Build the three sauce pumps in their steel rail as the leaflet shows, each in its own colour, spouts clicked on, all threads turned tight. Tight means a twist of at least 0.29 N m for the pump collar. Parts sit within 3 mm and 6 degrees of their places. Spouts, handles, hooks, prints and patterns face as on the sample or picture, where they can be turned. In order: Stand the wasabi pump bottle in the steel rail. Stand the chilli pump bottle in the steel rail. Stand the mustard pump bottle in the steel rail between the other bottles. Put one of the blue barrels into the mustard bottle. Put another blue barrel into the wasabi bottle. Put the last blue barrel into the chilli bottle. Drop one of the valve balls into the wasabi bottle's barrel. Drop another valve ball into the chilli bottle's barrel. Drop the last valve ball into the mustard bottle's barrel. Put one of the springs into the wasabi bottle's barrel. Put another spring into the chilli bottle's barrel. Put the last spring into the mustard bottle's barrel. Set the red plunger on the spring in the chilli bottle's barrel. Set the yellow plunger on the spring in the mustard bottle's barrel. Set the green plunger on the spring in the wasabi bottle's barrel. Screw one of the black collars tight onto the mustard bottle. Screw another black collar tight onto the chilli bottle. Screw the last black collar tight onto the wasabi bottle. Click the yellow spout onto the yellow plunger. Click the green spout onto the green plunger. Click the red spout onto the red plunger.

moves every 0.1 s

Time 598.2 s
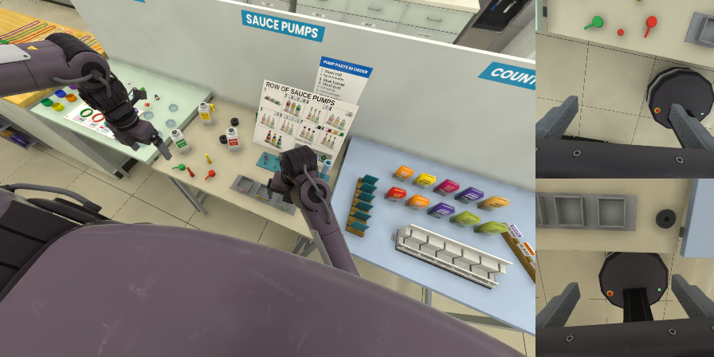C560 R518645313500600500596500471110e552622235 L408625345500600500596500471110e383528281

R501499499 L500499498
R508496499502502500500
R519491500504505499500 L501499498
R531485500507509498500
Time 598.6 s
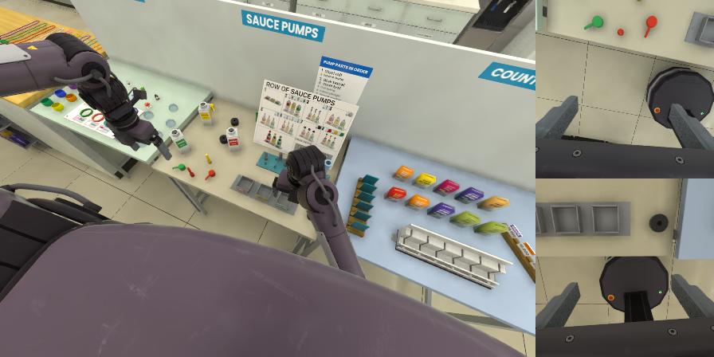C560 R523642314501600504594500466110e555622234 L408625345500600500596500471110e383528281

R541479501509512498500
R548476501510513498500
R549475502511513498500
R549474502512513499500
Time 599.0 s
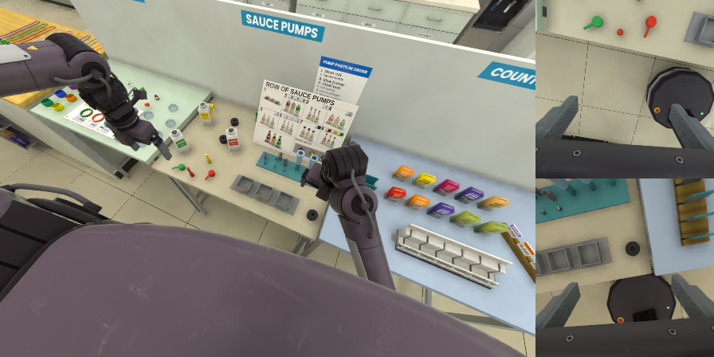C560 R544631315506598520585505448110e565623230 L408625345500600500596500471110e383528281

R550474502512514500500
R550474502512514500500
R550474502512513500500
R550474502513513501500
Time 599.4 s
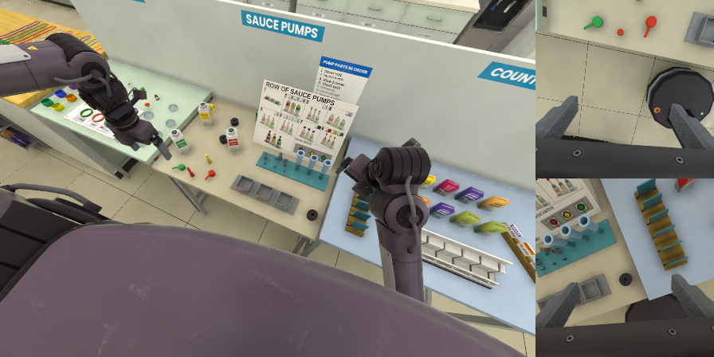C560 R566620317510593536572518433110e570622225 L408625345500600500596500471110e383528281

R550474502513513501500
R550474502513513502500
R550473502513513503500
R549474502513512503500
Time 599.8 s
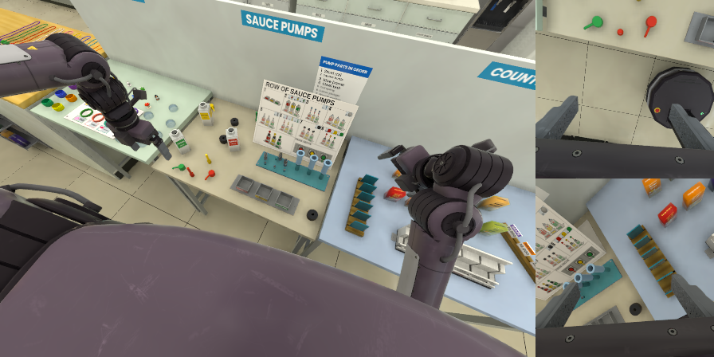C560 R585609319514586549559533426110e567623225 L408625345500600500596500471110e382528281

R547475502513511503500
R540479502511510503500
R529484501508507502500
R517490500505504501500
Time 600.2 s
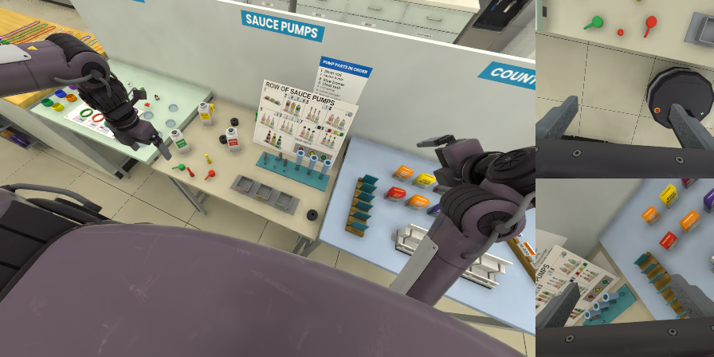C560 R603600320518577561546548425110e560623233 L408625345500600500596500471110e382528281

R507496499
hold
hold
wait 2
R501500498
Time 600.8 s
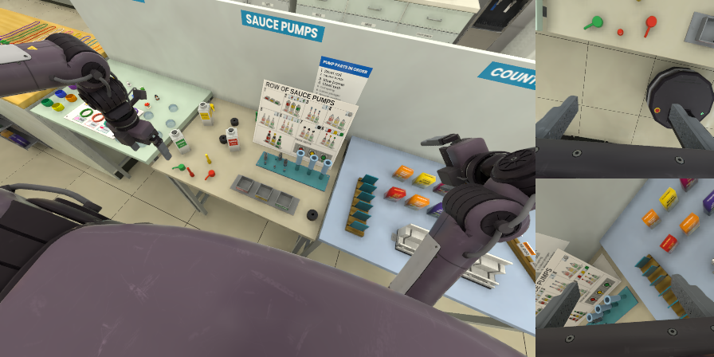C560 R604599320519577561545549425110e560622234 L408625345500600500596500471110e382528281

hold
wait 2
B503504498
B511513492
B521524484
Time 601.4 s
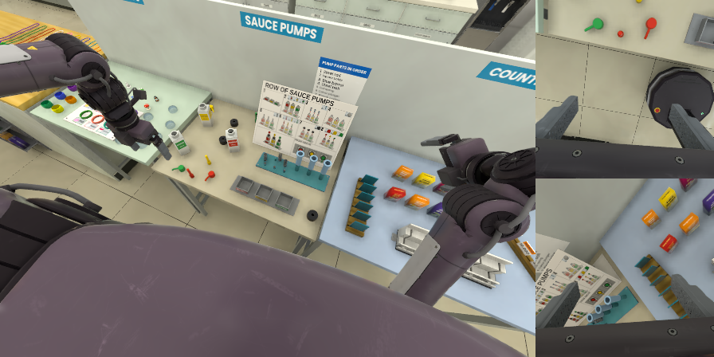C560 R604599320519576562545549426110e559623237 L407624346500600500596500471110e381528283

B530533478
R497500506 B535539476
B535540476
B530535478
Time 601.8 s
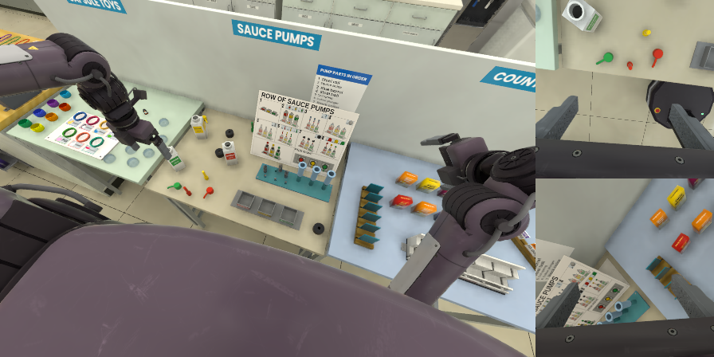C560 R604599320519577561546549425110e558622237 L407625345500600500596500471110e381528285

B523526483
B513514490
hold
hold
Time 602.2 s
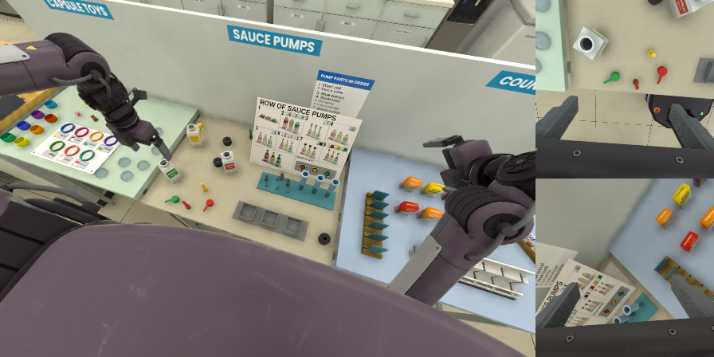C561 R605599318519577561545548425110e560622232 L409626343500600499596499471110e384527278

hold
hold
hold
hold
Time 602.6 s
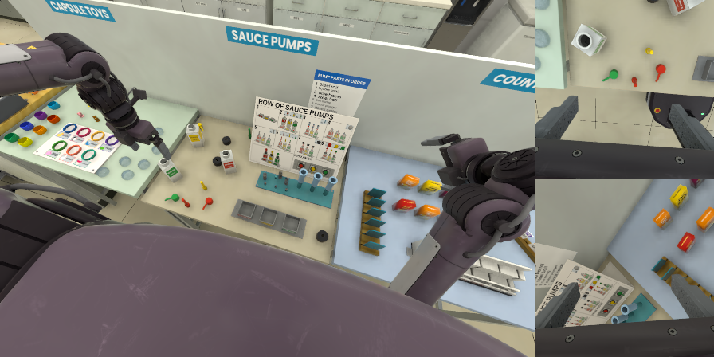C560 R604599320519577561545549425110e560622235 L407625345500600500596500471110e382528282

hold
hold
hold
hold
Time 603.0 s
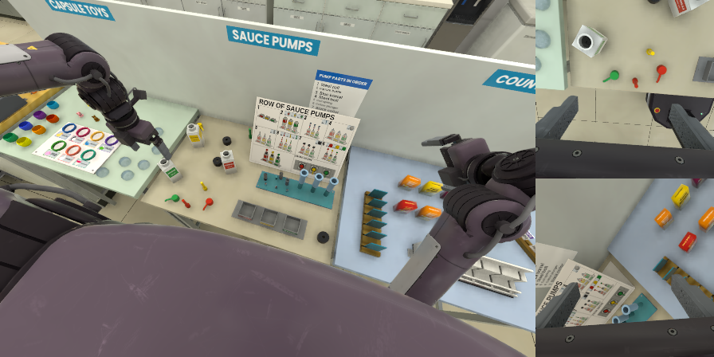C560 R604599320519577561546549425110e560622235 L408625345500600500596500471110e382528281

hold
hold
L499501498500499499500
L499502497500499498500
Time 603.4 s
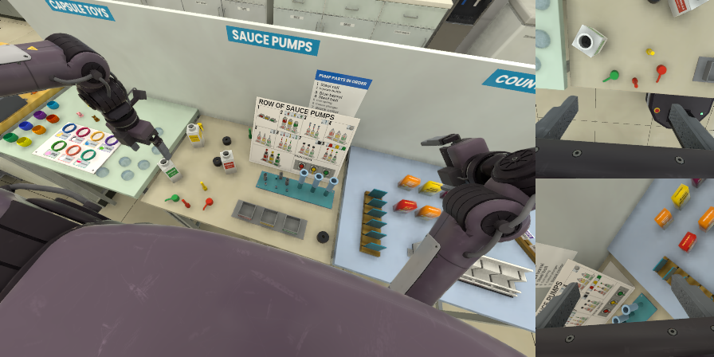C560 R604599320519577561545549425110e560622234 L407625345501600500596499471110e382528281

L500503497500499497500e496509497
L500504497500499497500e496514499
L501506497500499497500e496513498
L502508497500500496500e495513496
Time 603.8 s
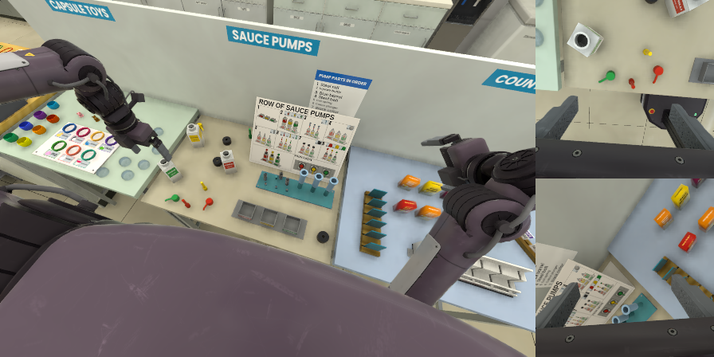C560 R604599320519577561545549425110e560622235 L407628345505600500596495473110e381532279

L504509497500500495500e496516498
L506510498500500494500e496517498
L509512498500500493500e496520498
L512513499500501493500e498522502
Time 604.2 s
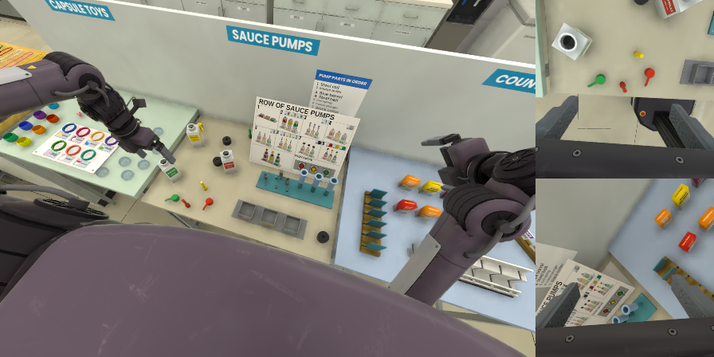C560 R604599320519577561545549425110e560622235 L410633344515599499595486473110e379538278

L515513500500502493500e499523504
L518514501500503493500e501523506
L522514503500504493500
L525513504500506493500
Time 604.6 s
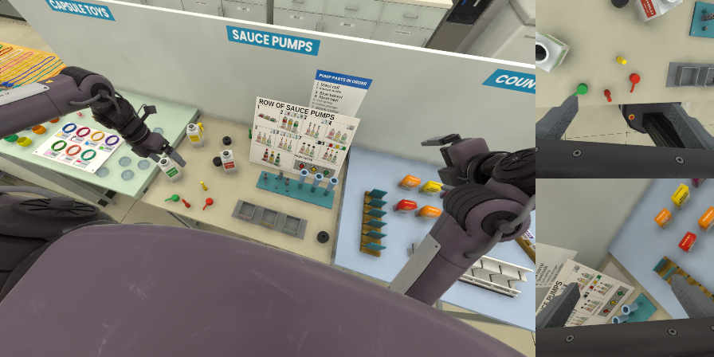C560 R604599320519577561545549425110e560622235 L418639346526597498592475468110e379547280

L528512505500507493500e506522513
L530510506501508494500e507518516
L531507509501509495500e510514518
L531505510502510495500e512514522
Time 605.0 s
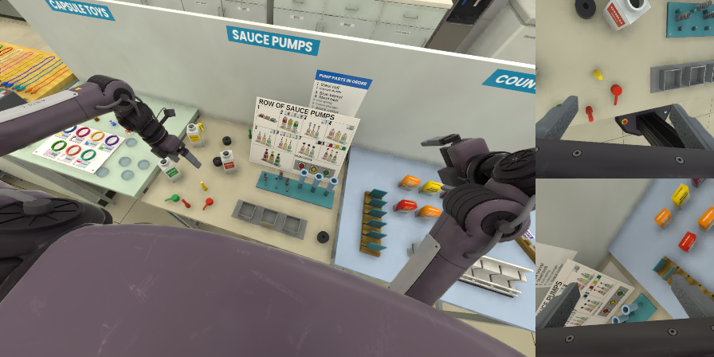C560 R604599320519577561545549425110e560622235 L430644350534594495584467457110e382555287

L531503511502511496500e514510523
L529502511502511498500e515505522
L526498512503511500500e516501525
L521498510503511502500e516497523
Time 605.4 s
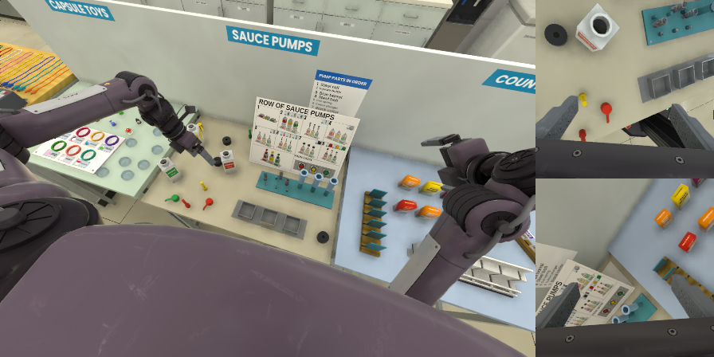C560 R604599320519577561545549425110e560622234 L443646355537593492574466442110e388558296

L516498510503511503500e516494521
L511497510503510505500e516492520
L506495511504509506500e515488519
L501494512504509507500e515487517
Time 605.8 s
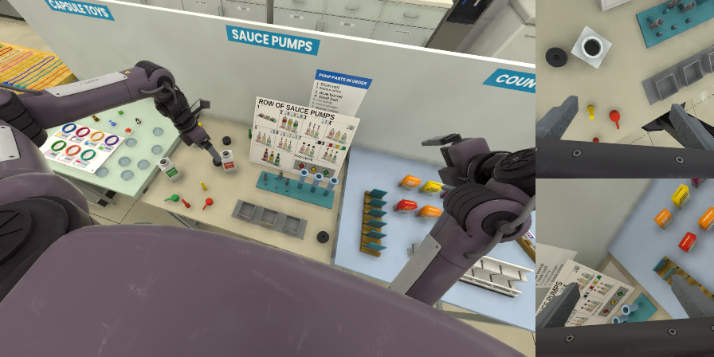C560 R604599320519577561545549425110e560622234 L447645361529595491566474430110e394554305

L497493512504509508500e515486517
L494491512503507508500e515485514
L491489512504506508500e512483511
L489489512504505508500e511483509
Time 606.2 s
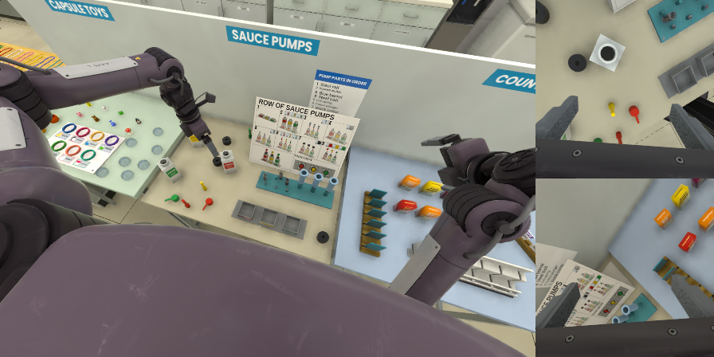C560 R604600320519577561545549425110e559622234 L444642367516599493560485421110e399547310

L489489512504505507500e511484508
L489488511503504507500e510486507
L490487510503503506500e511486507
L490490508502502506500e508490505
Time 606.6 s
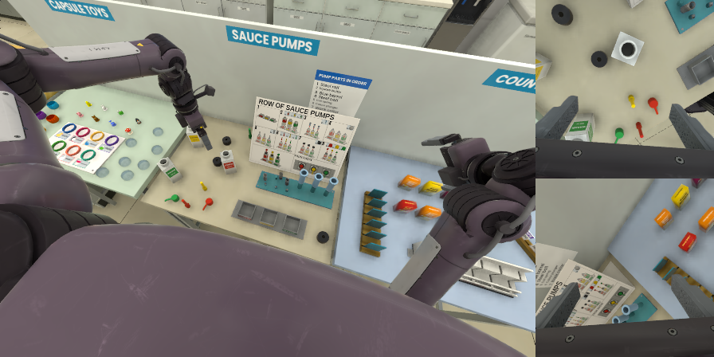C560 R604599320519577561545549425110e560622234 L439636372506600498556495417110e403540312

L492491506502502505500e508493505
L494493504502501503500e506492503
L497495502e505496503
L499497500501500501500
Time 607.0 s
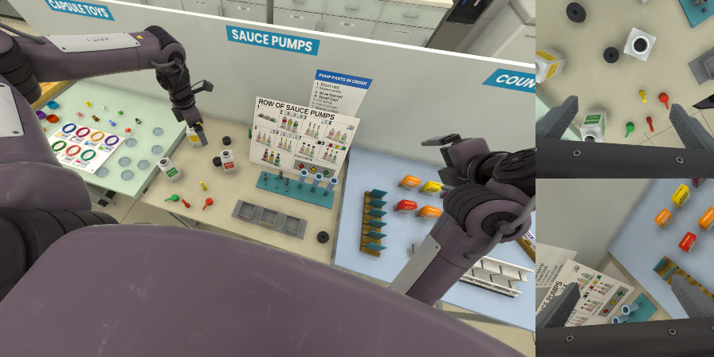C560 R604599320519577561545549425110e560622234 L436634375501600500554499416110e404537313

hold
hold
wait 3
L501498497
L501498496
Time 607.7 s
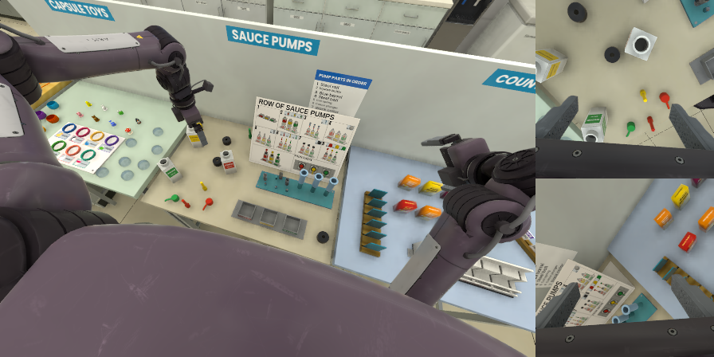C560 R604599320519577561545549425110e560622234 L436634375500600500554500416110e404537313

hold
hold
L499499499500500500466
L491505498500499500500
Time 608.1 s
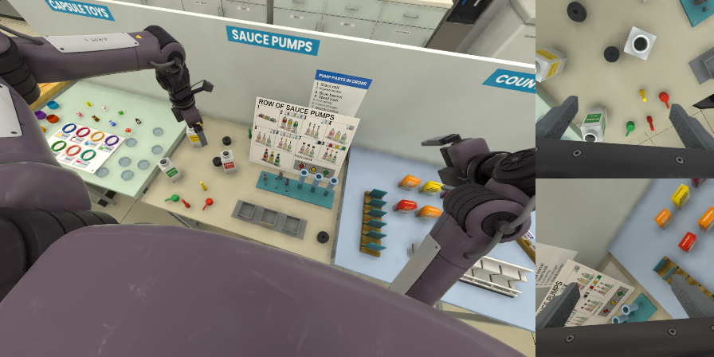C560 R604599320519577561545549425110e560622234 L436633374500600500554500416110e404537313

L481512495500498500500
L469518493500497500500e490514494
L459523493500496500500e487516491
L455525492500495500500e487517490
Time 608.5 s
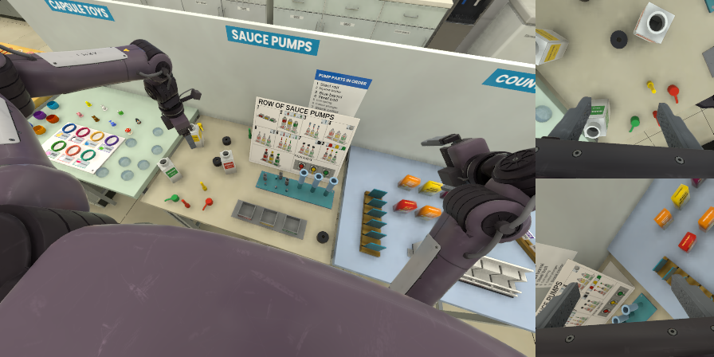C560 R604599320519577561545549425110e559622234 L425640373500600500557500418079e398542309

L455526492500495500500e487518490
L456526492500495500500e491514493
L457526492500495500500e495513495
L458526493501495501500e496515497
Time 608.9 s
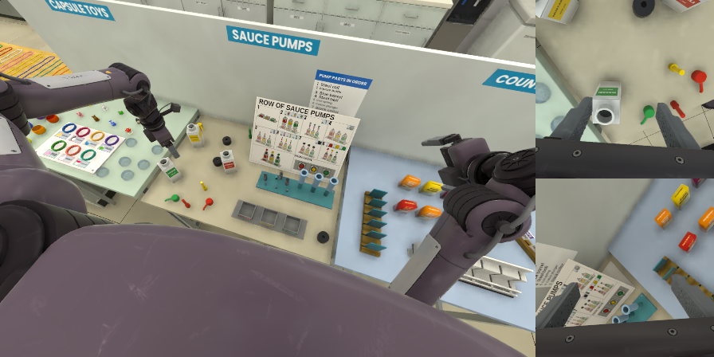C560 R604599320519577561546549425110e560622234 L403654369501600499564499424076e394549304

L462527493501496501500
L473523494500497500500
L485517496500497500500
L494509498
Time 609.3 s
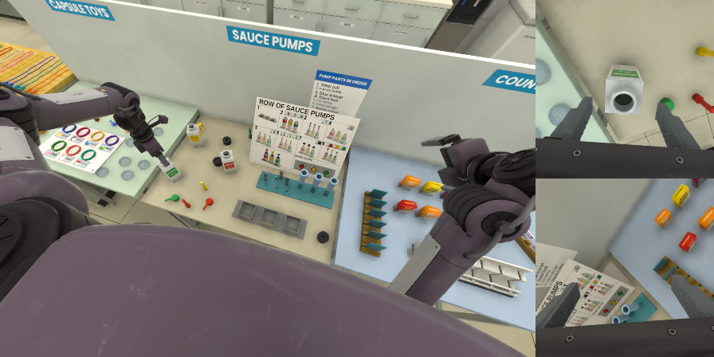C560 R604599320519577561546549425110e560622234 L391664367500600499568499427076e394554304

hold
hold
hold
L501506498
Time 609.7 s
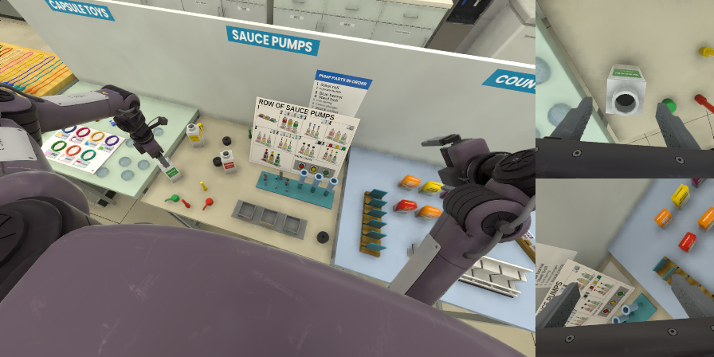C560 R604599320519577561545549425110e560622234 L390665367500600499569500427076e394554304

L501514498
L502520498
L502522499501500500500
L501519499
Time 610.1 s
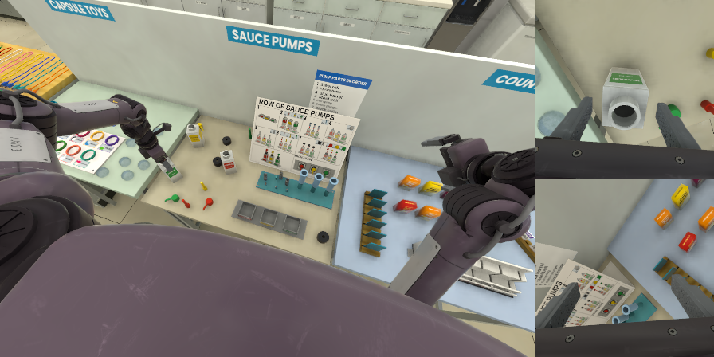C560 R604599320519577561545549425110e560622234 L390674367500600500569500427076e397559307

L500514498
L501507498
hold
hold
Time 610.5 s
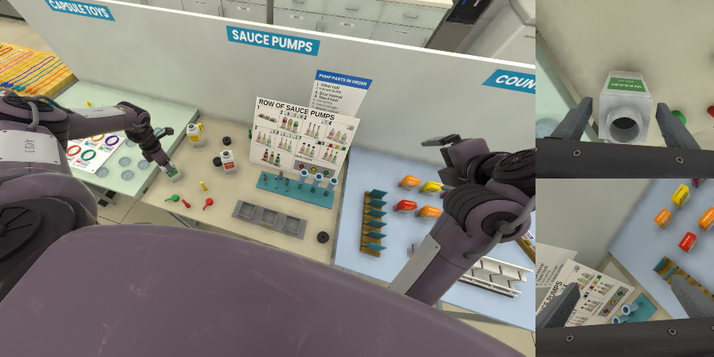C560 R604599320519577561545549425110e560622234 L390678367500600500569500427076e399561308

L500499498500500500474
hold
hold
hold
hold
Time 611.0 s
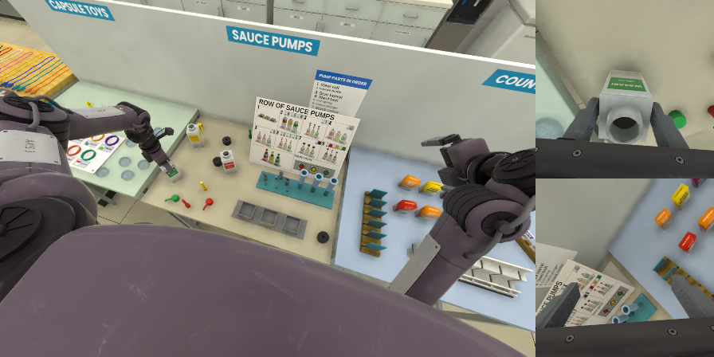C560 R604599320519577561545549425110e560622234 L390679367500600500569500427053e399561308

hold
hold
L501498499500500500496
hold
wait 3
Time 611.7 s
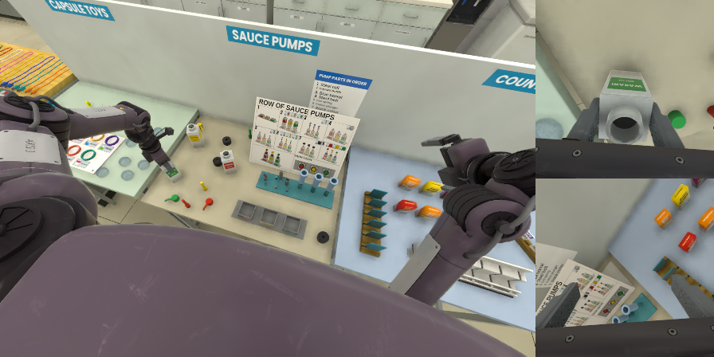C560 R604599320519577561545549425110e560622234 L390678367500600500569500427053e399561308

L501487498500501500500
L503475497500503500500
L512465494500506500500
L522461489500508500500
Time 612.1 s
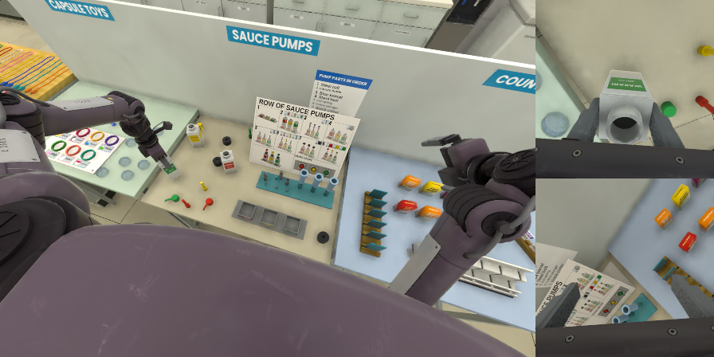C560 R604599320519577561545549425110e560622234 L394667365500600500564500423053e394556304

L533465484500509500500
L541474480500510500500e490487490
L545483479500510500500
L547488479500510500500
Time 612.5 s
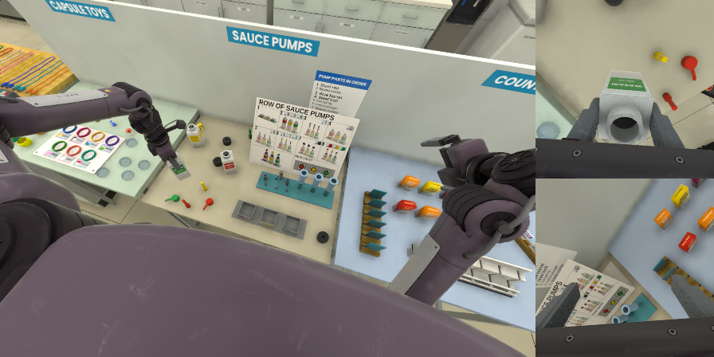C560 R604600320519577561545549425110e559622234 L412658358500600500552501414053e389550298

L548492478500510500500
L548495478499510500500
L549498477499510500500
L549499477500510500500e511499515
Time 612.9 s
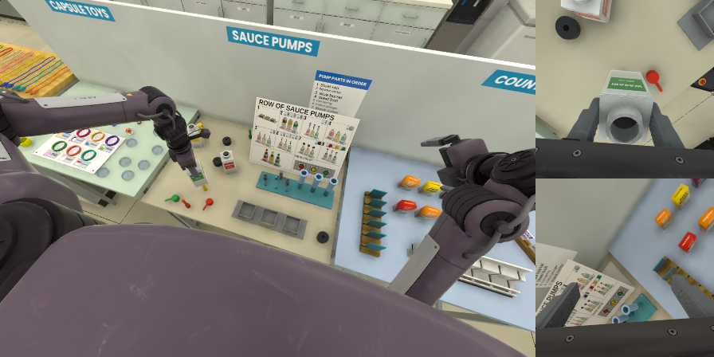C560 R604600320519577561545549425110e559622234 L430656350499600500539500408053e390550300

L549500477500510499500e514498517
L548501478500510499500e518499520
L548503478500510500500
L548503478500510500500
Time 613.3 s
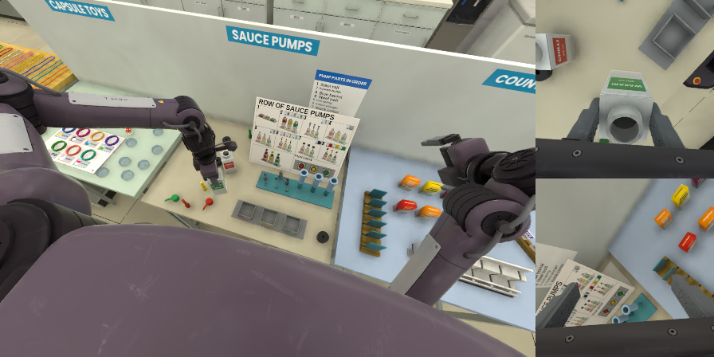C560 R604599320519577561545549425110e560622234 L452657341500600500524500403053e397550308

L548503477500510500500
L548503478500510500500
L548503477500510500500
L548503478500510499500e541505522
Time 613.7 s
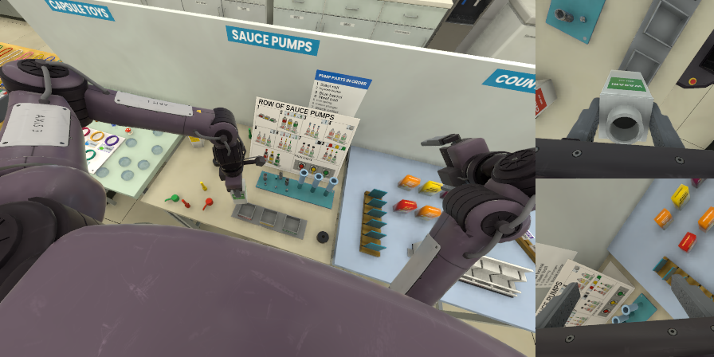C560 R604599320519577561545549425110e560622234 L476659330499600500507500400053e411553319

L548503478500510499500
L548503478500510500500
L547503477500510500500
L548503478500510500500e549508511
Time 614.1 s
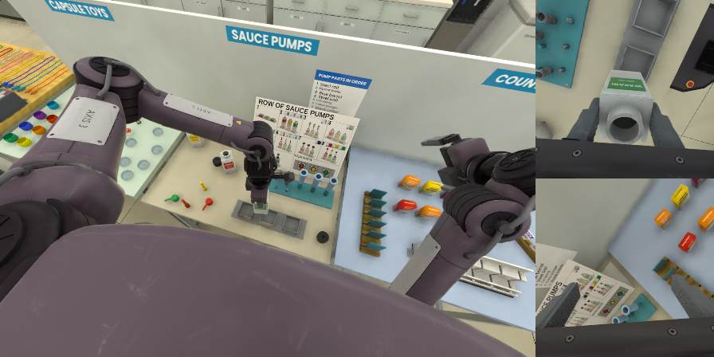C560 R604599320519577561545549425110e559622234 L497660321500600500492500400053e430556327

L548503478500510500500e552508507
L547504478500510500500e550509503
L545505478500510499500e548509499
L541507480500509499500e544508496
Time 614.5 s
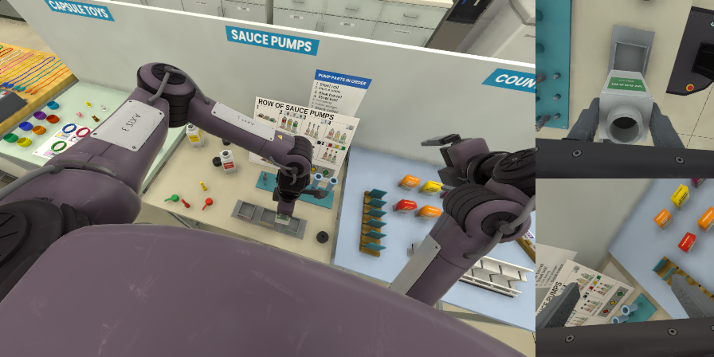C560 R604599320519577561545549425110e559622234 L518663312500600500476500403053e452560329

L530509486500507499500
L518511491500505500500
L507507496
hold
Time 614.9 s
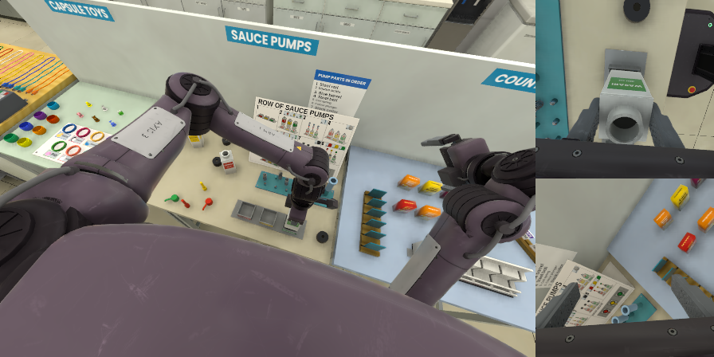C560 R604599320519577561545549425110e559622234 L525667309499600500471500404053e463563327

L498499500
hold
hold
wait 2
L498500500
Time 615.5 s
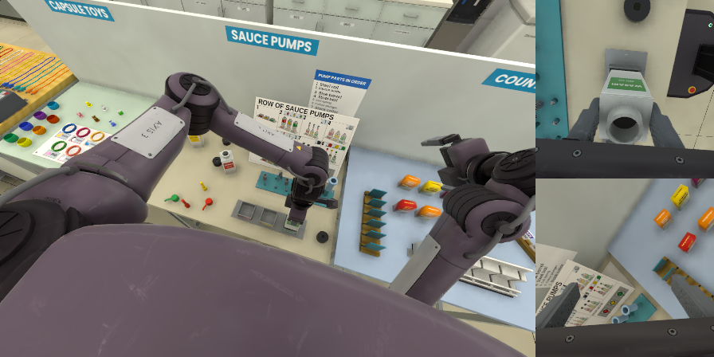C560 R604599320519577561545549425110e559622234 L525667309500600500471500404053e463563327

hold
L498499500
hold
hold
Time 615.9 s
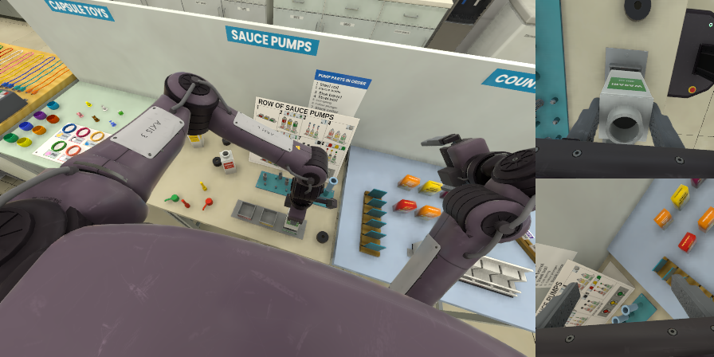C560 R604599320519577561545549425110e559622234 L525667309500600500471500404053e463563327

L499504500
L498509500
L498512499
L499513499
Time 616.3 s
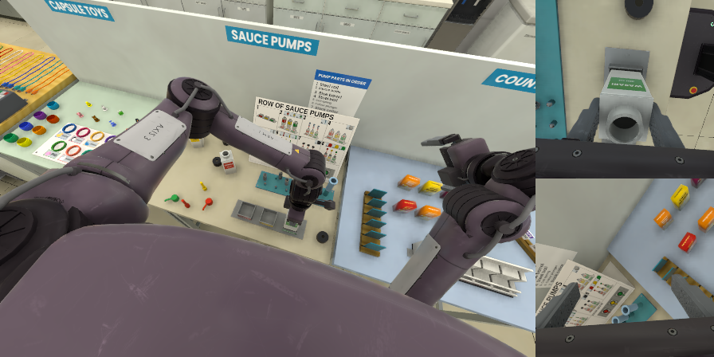C560 R604599320519577561545549425110e559622234 L525670310499600500471500404053e463565326

L499513499
L499512499
L499510499
L500508499
